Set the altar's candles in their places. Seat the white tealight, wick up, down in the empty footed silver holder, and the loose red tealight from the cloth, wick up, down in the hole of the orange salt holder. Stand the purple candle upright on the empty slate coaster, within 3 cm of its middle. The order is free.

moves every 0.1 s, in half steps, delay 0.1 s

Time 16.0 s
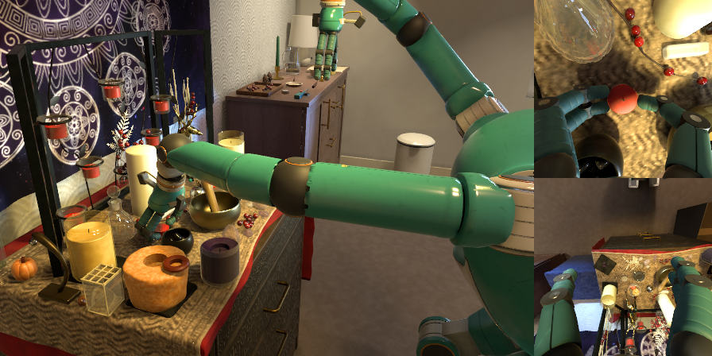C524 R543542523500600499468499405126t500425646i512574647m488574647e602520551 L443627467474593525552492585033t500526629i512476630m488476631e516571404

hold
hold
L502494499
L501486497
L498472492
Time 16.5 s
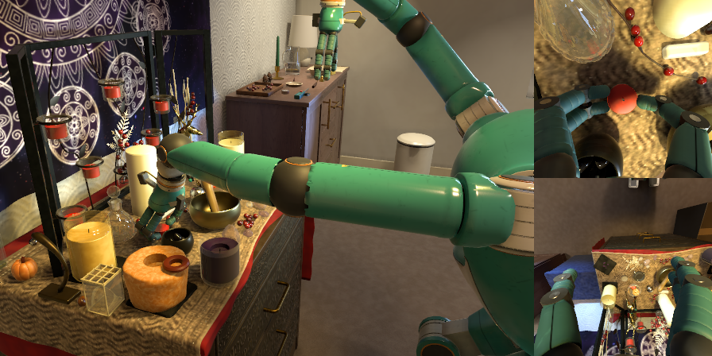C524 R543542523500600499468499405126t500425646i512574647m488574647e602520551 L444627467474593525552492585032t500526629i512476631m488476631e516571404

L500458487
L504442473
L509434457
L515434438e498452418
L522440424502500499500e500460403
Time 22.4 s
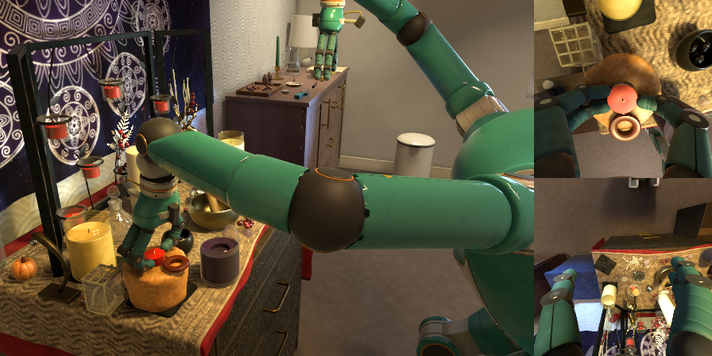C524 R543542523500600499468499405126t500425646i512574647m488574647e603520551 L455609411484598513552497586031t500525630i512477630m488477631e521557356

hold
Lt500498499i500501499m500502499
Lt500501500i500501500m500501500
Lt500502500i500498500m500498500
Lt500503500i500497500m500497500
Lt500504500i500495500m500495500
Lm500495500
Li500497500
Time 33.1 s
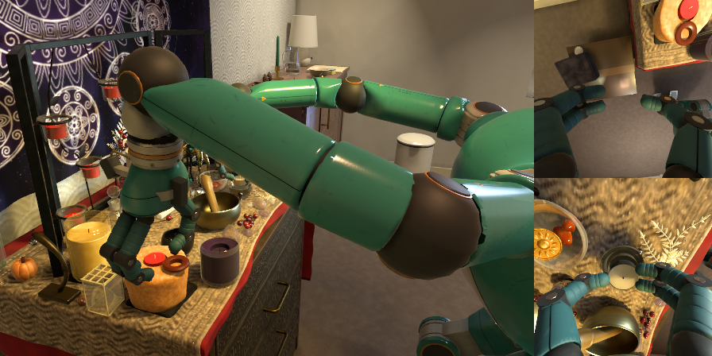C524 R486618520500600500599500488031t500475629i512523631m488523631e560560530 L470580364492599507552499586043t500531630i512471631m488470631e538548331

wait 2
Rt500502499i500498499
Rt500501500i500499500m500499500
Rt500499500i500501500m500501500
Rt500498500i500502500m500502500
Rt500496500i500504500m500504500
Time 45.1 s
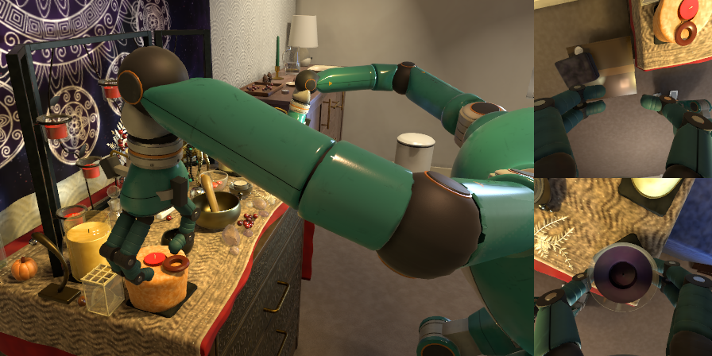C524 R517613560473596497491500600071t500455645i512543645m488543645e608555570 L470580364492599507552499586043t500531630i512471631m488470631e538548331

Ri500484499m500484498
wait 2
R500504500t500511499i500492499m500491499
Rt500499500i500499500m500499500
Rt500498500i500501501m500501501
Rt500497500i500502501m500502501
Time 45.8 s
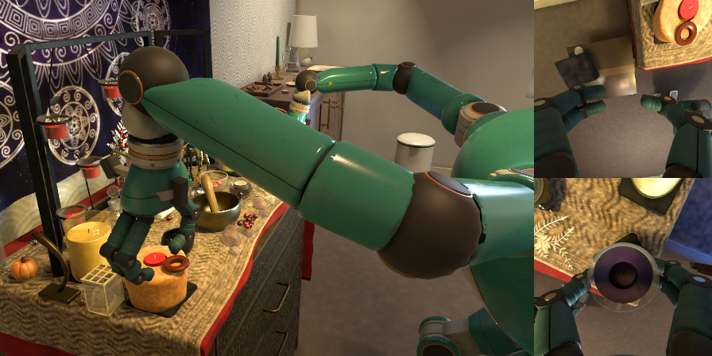C524 R517613560472596497491500600074t500453645i512544645m488545645e608556570 L470580364492599507552499586043t500531630i512471631m488470631e538548331

Rt500497500i500503501m500503501
Rt500493500i500508501m500508501
Rt500491500i500510500m500510500
Ri500508500m500508500
Rt500496500i500505500m500504500
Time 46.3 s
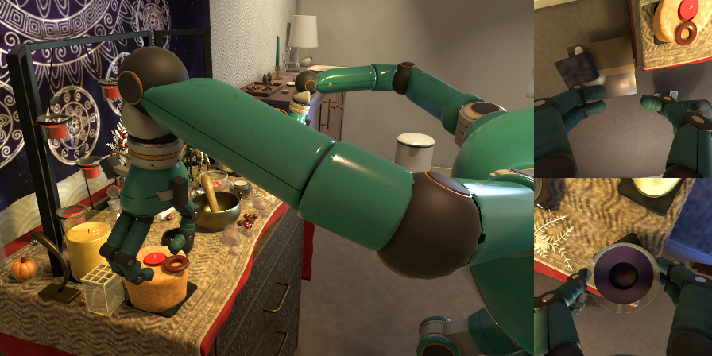C524 R517614560473596498491500600091t500445645i512553646m488554647e608556570 L470580364492599507552499586043t500531630i512471631m488470631e538548331

hold
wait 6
R500494500
R500488500
R500478500
R500470500
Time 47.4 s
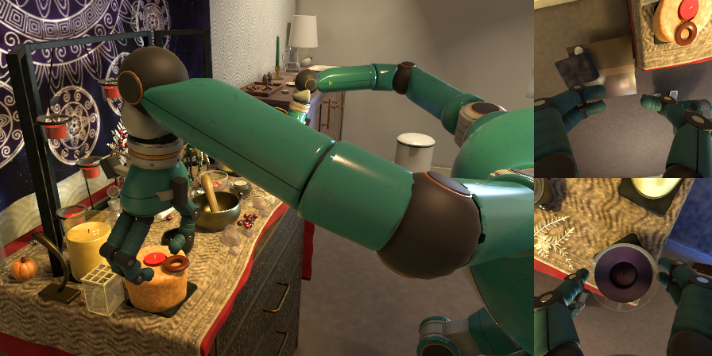C524 R517612560473596498491500600096t500443645i512556647m488556647e608555570 L470580364492599507552499586043t500531630i512471631m488470631e538548331

R500462500
R500456500
R498454501
R498456501e499480494
R500458500
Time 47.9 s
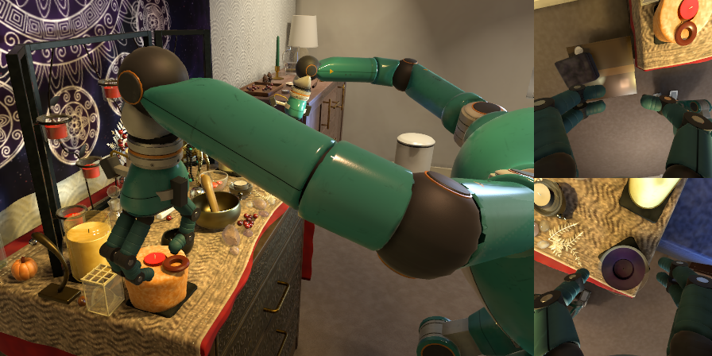C524 R517602560473596498491500600096t500443645i512556647m488556647e608553570 L470580364492599507552499586043t500531630i512471631m488470631e538548331

R500460500
R500470500
R500480500
R500488500
hold
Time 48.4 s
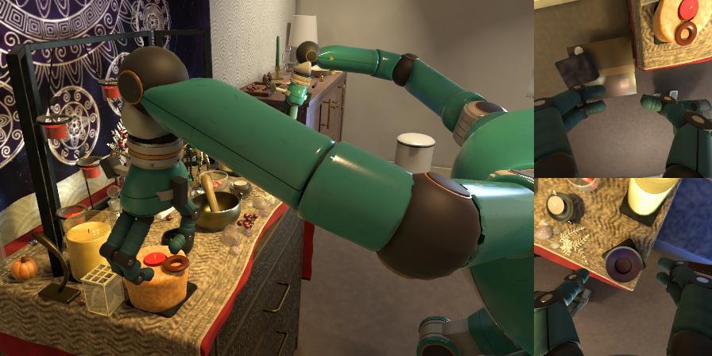C524 R517593560473596497491500600096t500443645i512556647m488556647e607549568 L470580364492599507552499586043t500531630i512471631m488470631e538548331

hold
hold
hold
hold
hold
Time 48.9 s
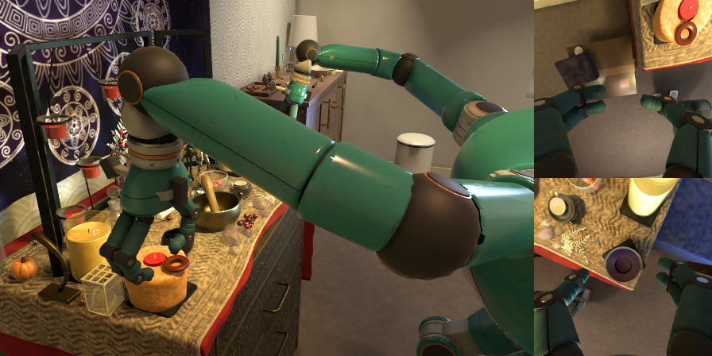C524 R517592560473596497491500600096t500443645i512556647m488556647e607549568 L470580364492599507552499586043t500531630i512471631m488470631e538548331

hold
hold
hold
hold
hold
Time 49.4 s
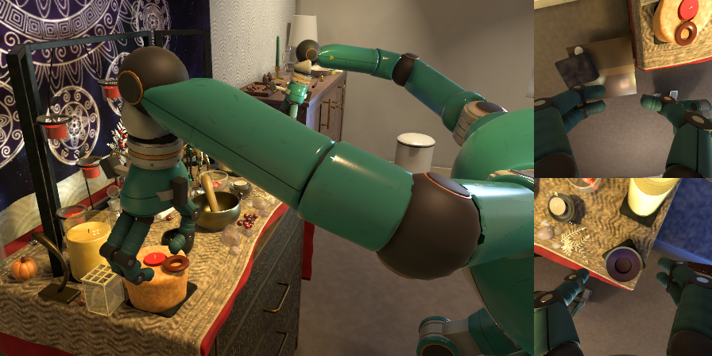C524 R517592560473596497491500600096t500443645i512556647m488556647e607549568 L470580364492599507552499586043t500531630i512471631m488470631e538548331

done
